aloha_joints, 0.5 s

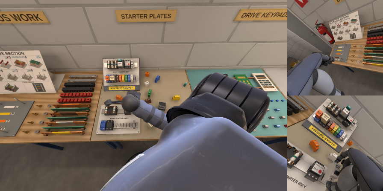R joints -10 12 -19 127 -25 -96 58, 389 -226 116, 0 0 -100, 74 -67 0, 35, tips 15 13 124, 15 80 125, 7 45 63, -10 43 56, -22 42 51. L joints 43 60 -11 118 62 -101 30, 495 359 431, 0 0 -100, -100 0 0, 96, tips 15 12 123, 21 -106 124, 4 -106 125, -13 -107 122, -28 -104 102. Torso joints 910. Base. Head -44 57. Camera 100 -48 727, 39 -37 -84, -69 -72 0
[0.755, 1.048, -0.184, 2.054, 1.081, -1.759, 0.516, 1.00, 0.015, 0.012, 0.123, 0.021, -0.106, 0.124, 0.004, -0.106, 0.125, -0.013, -0.107, 0.122, -0.028, -0.104, 0.102, -0.169, 0.204, -0.336, 2.210, -0.444, -1.671, 1.011, 0.36, 0.015, 0.013, 0.124, 0.015, 0.080, 0.125, 0.007, 0.045, 0.063, -0.010, 0.043, 0.056, -0.022, 0.042, 0.051, 0.910, 0.000, 0.000, 0.000, -0.768, 1.003]

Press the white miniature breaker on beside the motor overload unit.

[0.754, 1.048, -0.183, 2.054, 1.082, -1.758, 0.516, 1.00, 0.015, 0.012, 0.123, 0.021, -0.106, 0.124, 0.004, -0.106, 0.125, -0.013, -0.107, 0.122, -0.028, -0.104, 0.102, -0.210, 0.199, -0.332, 2.116, -0.457, -1.545, 1.083, 0.20, 0.015, 0.032, 0.122, 0.017, 0.063, 0.122, 0.007, 0.044, 0.063, -0.010, 0.042, 0.056, -0.021, 0.042, 0.051, 0.910, 0.000, 0.000, 0.000, -0.768, 1.003]
